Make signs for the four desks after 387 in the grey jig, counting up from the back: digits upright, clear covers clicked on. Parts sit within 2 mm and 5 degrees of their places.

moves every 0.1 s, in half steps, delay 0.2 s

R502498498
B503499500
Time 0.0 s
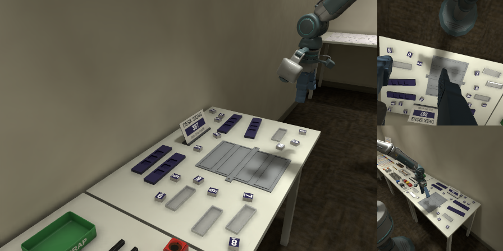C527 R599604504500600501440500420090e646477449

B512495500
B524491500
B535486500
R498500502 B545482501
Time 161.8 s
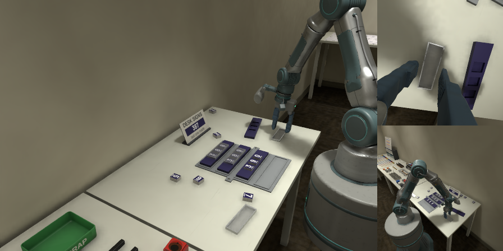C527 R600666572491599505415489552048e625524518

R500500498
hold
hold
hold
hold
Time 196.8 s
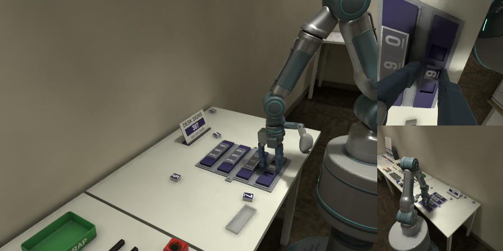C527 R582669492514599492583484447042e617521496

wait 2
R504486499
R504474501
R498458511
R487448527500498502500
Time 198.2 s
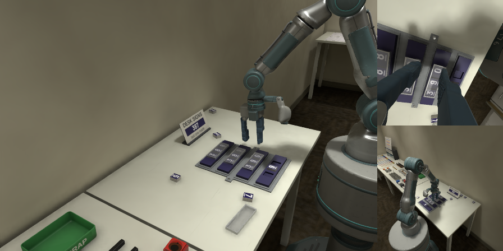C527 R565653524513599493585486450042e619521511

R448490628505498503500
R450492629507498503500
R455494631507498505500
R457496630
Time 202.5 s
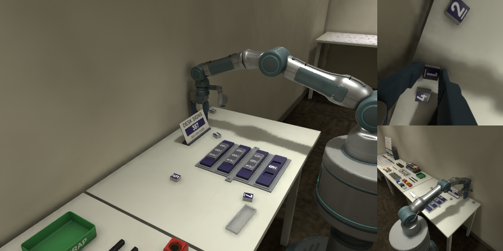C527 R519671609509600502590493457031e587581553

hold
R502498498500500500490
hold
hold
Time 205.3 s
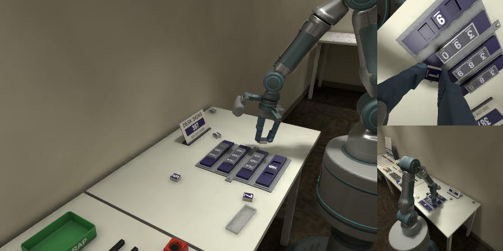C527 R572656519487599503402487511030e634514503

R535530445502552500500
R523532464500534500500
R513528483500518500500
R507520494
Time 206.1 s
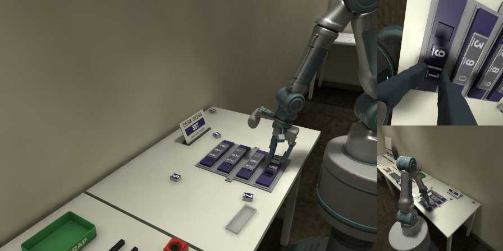C527 R580665505489599509416486552030e628516497

hold
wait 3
R502498502
R503498503
hold
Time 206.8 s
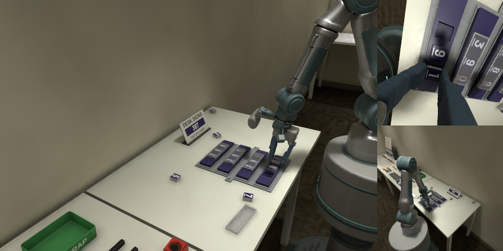C527 R580665505489599509416486552030e628516497

hold
hold
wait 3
R502502500503502503500
R500506498
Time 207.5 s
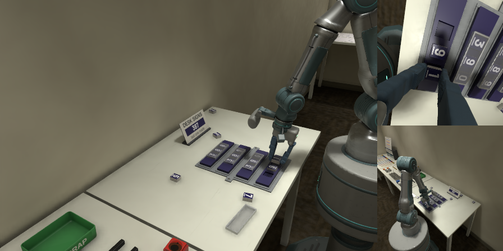C527 R580665506489599509416486552030e628516498

R501508496501500504500
R502504498
R503502497
R503500495
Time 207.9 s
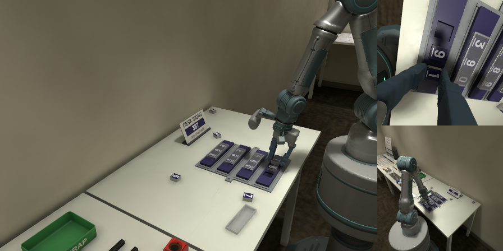C527 R580667505487599510417484553030e627516497

R503500495
R503500495498500498500
R503502497493500497500
R502504500489500498500
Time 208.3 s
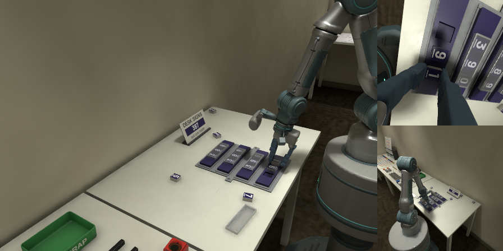C527 R580667504488599510416484552030e626516497

R500506502487500499500
R500504502489500498500
R500502502494500499500
hold
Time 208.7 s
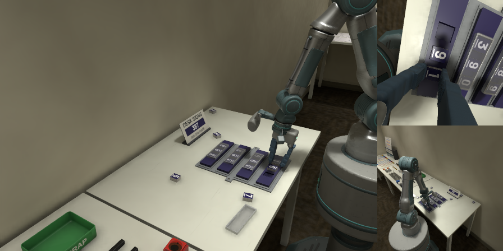C527 R580669505490599502416490553030e625517500

hold
hold
R500500500498500500510
hold
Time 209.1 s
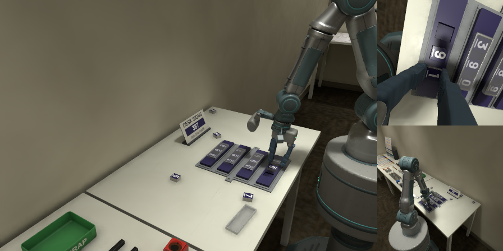C527 R580669505490599501416490553030e624517500

hold
hold
R502502502
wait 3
R500490500
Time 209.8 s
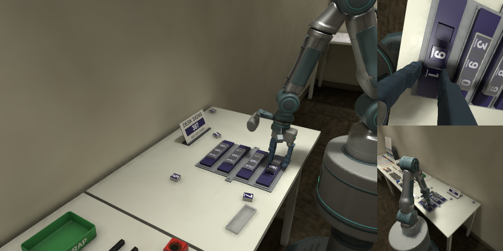C527 R580669505489599501416491554040e624517500

R498478502
R492458512500502500500
R483444524502506500500
R460444554502512502500
R438454581502516502500
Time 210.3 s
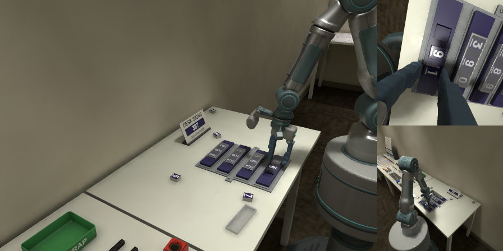C527 R579663506490599501417491554040e631514500

R422470601502520500500
R415482608504522499500
R414490613506524501500
R414494613506524501500
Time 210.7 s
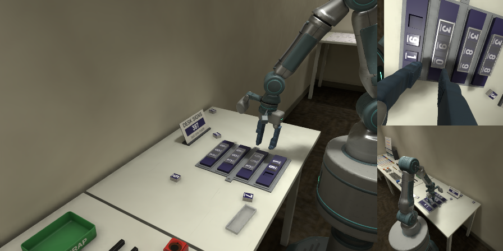C527 R565655523490599503424490564040e627517507

R414500613506522501500
R412506613506522501500
R413514611504522501500
R418520604504522501500
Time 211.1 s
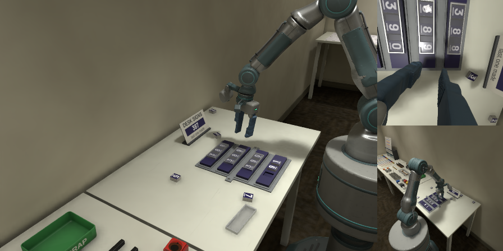C527 R547654547491599507435489575040e614525518

R433532586504518501500
R450538564504514501500
R471538537504508501500
R486530519
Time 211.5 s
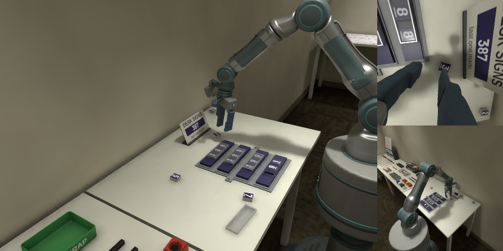C527 R532659567493599510446488584040e602537528

R495520507
R498512502
R500504500
hold
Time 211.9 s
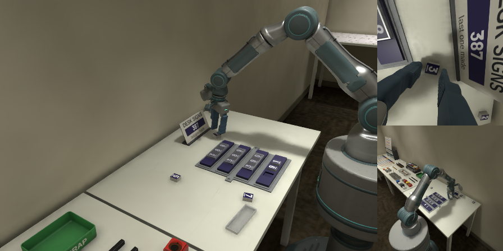C527 R529665571493599512448486585040e599541530

hold
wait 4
R502510500500502500500
R502520500
R502522500
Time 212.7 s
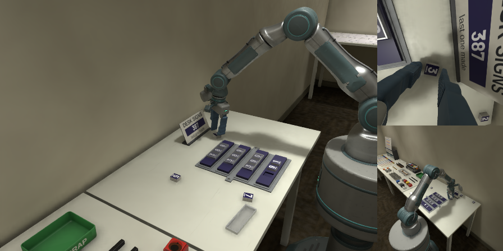C527 R528666571493599512448486585040e598542530

R502516500
R502510500
hold
hold
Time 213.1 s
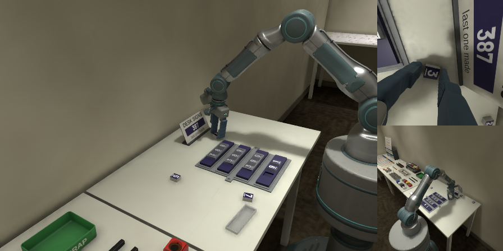C527 R528671571493599512449486585040e597544531

R502498500
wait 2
R502498498500500500483
R503496497
hold
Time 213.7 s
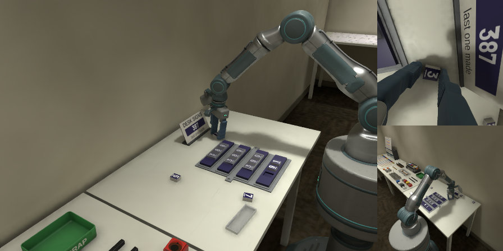C527 R528671571493599512449486585040e597544531

R503496497
hold
hold
R502498500
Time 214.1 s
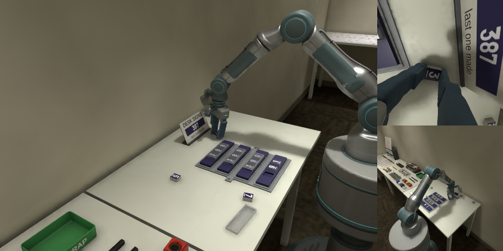C527 R529671570493599512449486585031e597544530

R502498500500500500490
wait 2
R502488500
R502476500
R506454490
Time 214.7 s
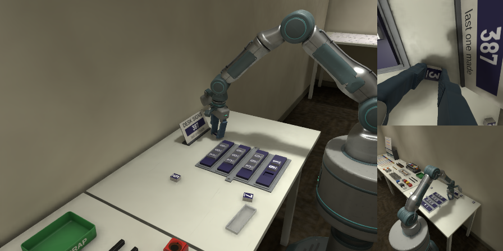C527 R529671570493599512449486585030e597543530

R513440477500496500500
R529434445500490498500
R543442413499486496500
R554458390499484496500
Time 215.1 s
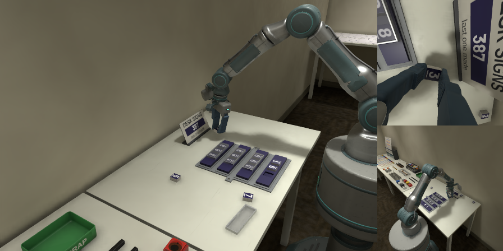C527 R531660565493599512446486583030e603536525

R560476381499482496500
R561488376499480494500
R561492374497480495500
R563496374497480495500
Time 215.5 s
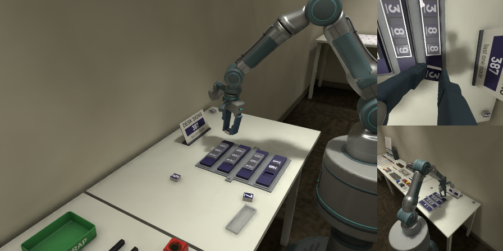C527 R542654541494599512436487576030e613525513

R563500376497480495500
R563504376499480494500
R561506376499480494500
R560514379499480496500
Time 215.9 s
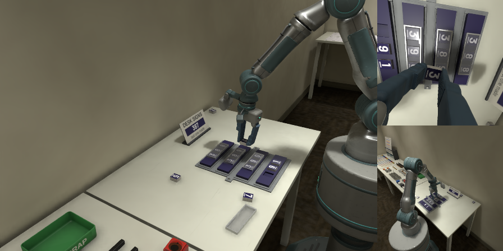C527 R555654515496599511425490566030e620519501

R557522385499482496500
R549530405497484497500
R536534431497488497500
R522534458
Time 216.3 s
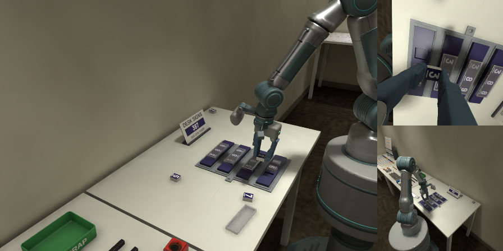C527 R566659492497599511417491555030e624518491

R512528479
R505520493
R504512499
R502504500500498500500
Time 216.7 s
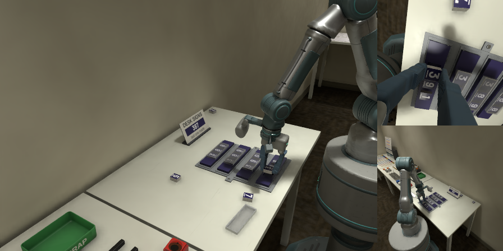C527 R569665486498599510416493553030e619520488

hold
R502498500500500500500
hold
hold
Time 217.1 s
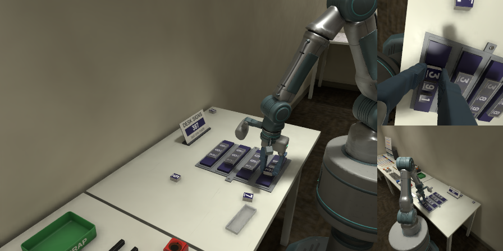C527 R569666486498600510416493553030e619520488

R502496502
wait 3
R502502500500500502500
R502506500
R502506500502498502500
R500504500
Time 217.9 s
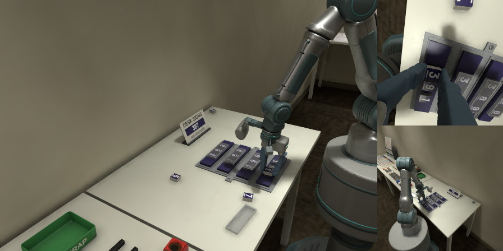C527 R569666486497599510416492553030e618520488

hold
R498498500
R496498499498500502500
R498498498499500504500
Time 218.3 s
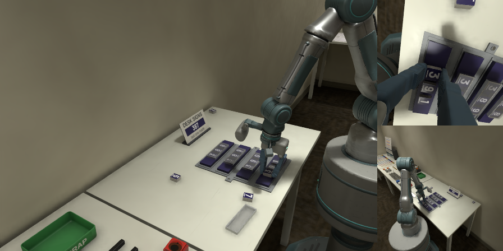C527 R568667486497599511415492552030e617521487

R500500500500500508500
R500502500499500513500
R502502502497500513500
R502502502496500511500
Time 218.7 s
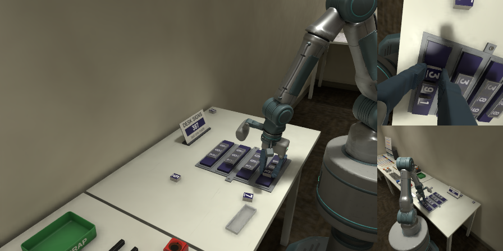C527 R568668486492599510416488553030e618521487

hold
hold
hold
R502498502500500502518
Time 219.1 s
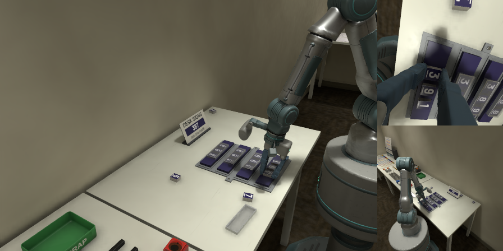C527 R568668486488599508417485553030e619520488

hold
hold
hold
hold
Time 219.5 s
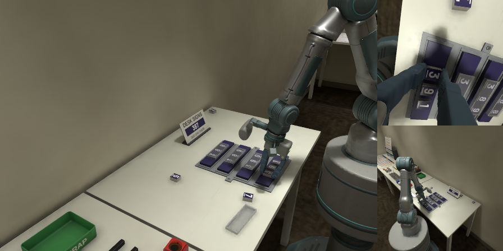C527 R568668486487599508417484553042e620520488

hold
hold
hold
R502498500
hold
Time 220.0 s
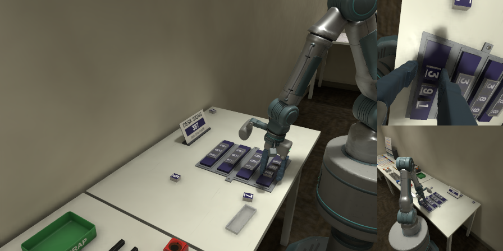C527 R568669486487599509417484553048e619520488

hold
R502488502
R500476500
R494460491
R487450476500500498500
R468448448500502498500
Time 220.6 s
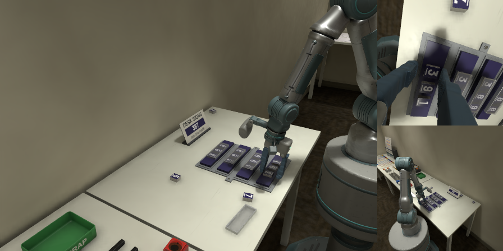C527 R568664486487599509417484553048e623518488

R450454419498504498500
R437470397498504498500
R433484390498506498500
R431494388498506498500
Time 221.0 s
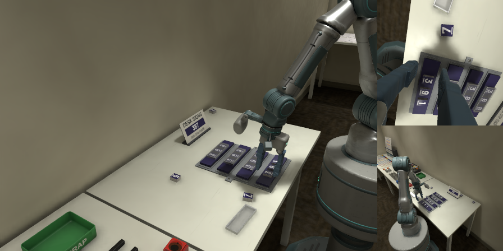C527 R558655471488599508418486555048e624518483

R431500388498506498500
R434512392498504498500
R437524399496504499500
R450534419
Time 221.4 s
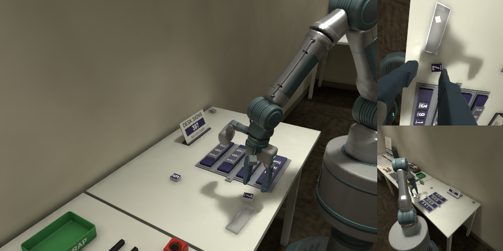C527 R543656448491599508420488558048e613527471

R465540442498502500500
R481536467498502500500
R491530486
R497518497
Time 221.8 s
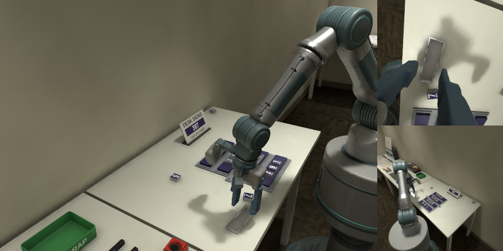C527 R535664434492599507421489560048e604537463

R502510498
R502502500
hold
R502498502
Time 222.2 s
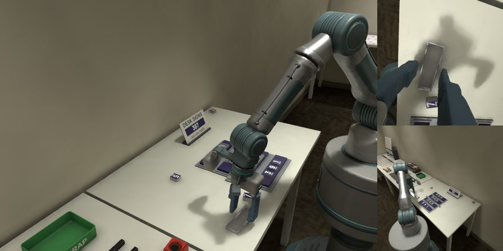C527 R534667434492599507421489560048e602538462

hold
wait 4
R504508499
R504518499
R504520501
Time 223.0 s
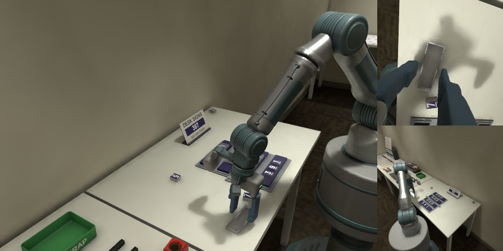C527 R534668434491599507421489560048e602539462

R502516502
R502510502
R502504500
hold
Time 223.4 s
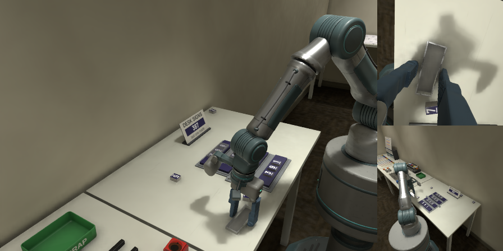C527 R535672434492599507421489560048e600541461

hold
R504496499500500500483
hold
R504498499
R504498499
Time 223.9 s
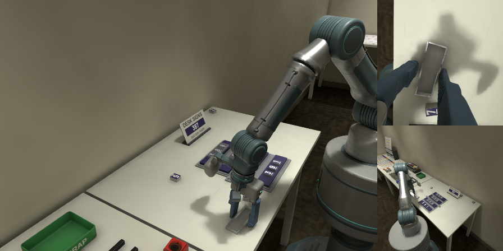C527 R535672433492599507421489560043e600541461

hold
hold
hold
R502486500500500500490
R505470503
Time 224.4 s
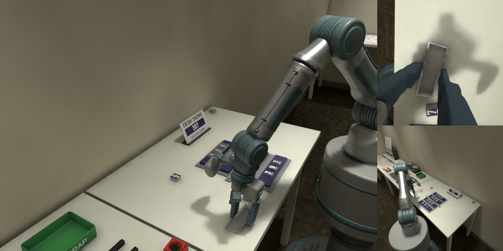C527 R535672433492599507421489560039e600541461

R511446512
R521432530
R538430561498498498500
R557440594499496496500
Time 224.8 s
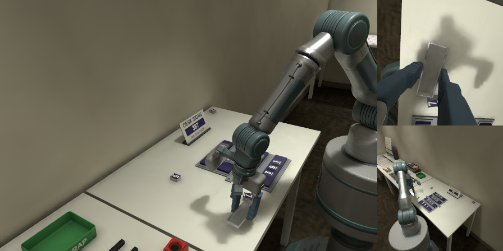C527 R537663436491599506421489560039e605535464

R571460618499494496500
R576480625501496496500
R579494628501496496500
R579500628501496496500
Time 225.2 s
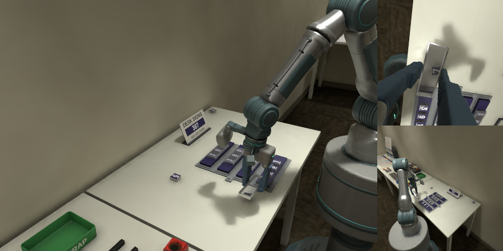C527 R550655458493600505419492558039e617523478

R579506628501496496500
R576514623501496496500
R563522603501496496500
R550528581501496496500
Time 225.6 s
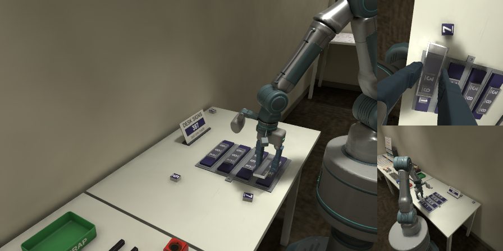C527 R566656484496600504417494555039e626517490

R531532550
R518530527
R506520511
R503510503
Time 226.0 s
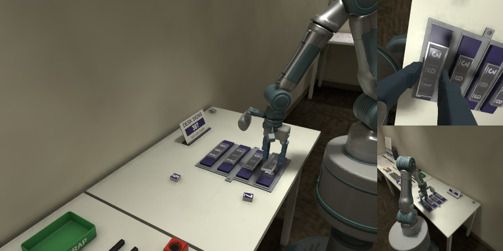C527 R573663496498600504416496554039e624517495

R502504502
hold
hold
hold
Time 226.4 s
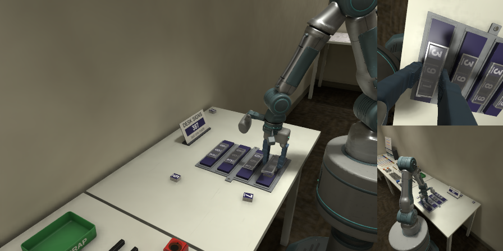C527 R573664496497600504416496554039e623518495

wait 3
R500502498
R500508498
R502508500
R504504501
R506500501
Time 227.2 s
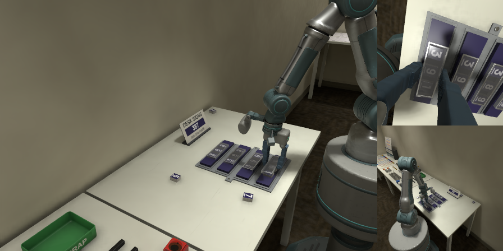C527 R573666496498600504416496554039e621519494

R506498501
R506498501
R506500501500498502500
R504502501499498506500
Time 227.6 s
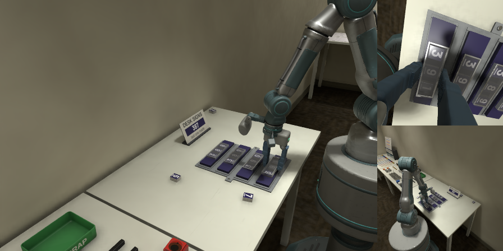C527 R573666496497600504416496554039e621519495

R504502501500500508500
R500502502502502508500
R500502500503500505500
R500502498501500504500
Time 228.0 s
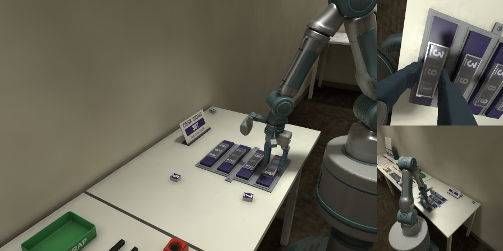C527 R574667496493600504416492553039e622518494

R502500500
R502500500
hold
hold
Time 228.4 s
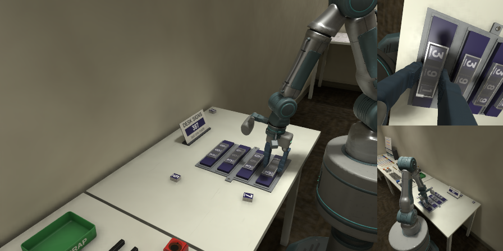C527 R573668496491599505416490553039e622518494

R502506500
R502510500
R502516500
R502522500
